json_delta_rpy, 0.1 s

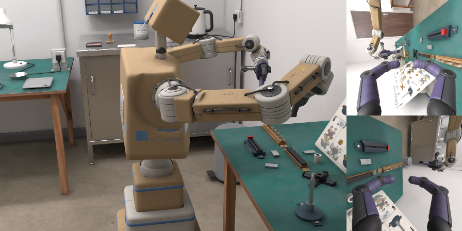R 456 -112 223, -10 84 -54, 4 54 84, 27, tips 0 -27 130, 0 16 131. L 458 108 221, -26 -93 -27, 5 26 -96, 26, tips 0 27 130, 0 -16 131. Base. Camera -156 -1520 729, 14 93 -35, 99 -16 -2

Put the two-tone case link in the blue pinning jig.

{"right": {"position": {"x": 6.5, "y": 4.8, "z": -14.3}, "rotation": {"roll": -3.4, "pitch": -5.0, "yaw": 2.8}, "grip": 0.16, "thumb": {"thumb_x": 0.0, "thumb_y": 2.4, "thumb_z": -0.3}}, "left": {"position": {"x": 6.5, "y": -7.4, "z": -14.0}, "rotation": {"roll": 2.4, "pitch": -7.6, "yaw": -3.8}, "grip": 0.16, "thumb": {"thumb_x": 0.0, "thumb_y": -2.7, "thumb_z": 0.1}}}
